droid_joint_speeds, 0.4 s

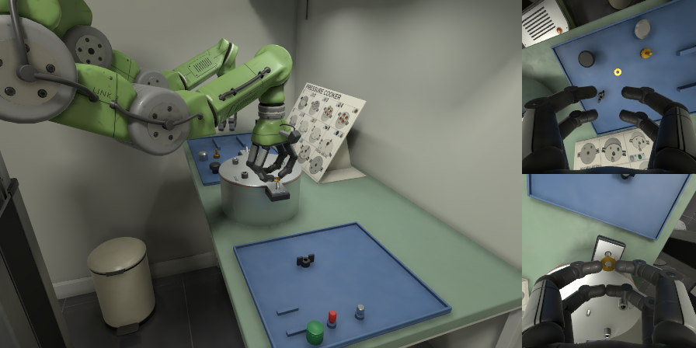R joints -25 -11 60 56 131 133 -35, 464 -15 141, 0 0 -100, -98 -20 0, 14, tips 18 -15 131, 18 15 131, -18 2 128, -18 -12 129. L joints 25 9 35 66 125 141 -16, 506 398 148, 0 0 -100, 45 90 0, 30, tips 19 23 131, 18 -23 131, -18 -23 130, -18 23 130. Torso joints 829. Base. Camera 141 -639 465, 39 83 -41, 90 -43 -1

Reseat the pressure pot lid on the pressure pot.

[0.03, -0.01, -0.03, 0.01, 0.02, -0.04, 0.00, 1.00, 0.000, 0.000, 0.000, 0.000, 0.000, 0.000, 0.000, 0.000, 0.000, 0.000, 0.000, 0.000, 0.00, 0.00, 0.00, 0.00, 0.00, 0.00, 0.00, 0.76, 0.000, 0.000, 0.000, 0.000, 0.000, 0.000, 0.000, 0.000, 0.000, 0.000, 0.000, 0.000, 0.000, 0.000, 0.000, 0.000]
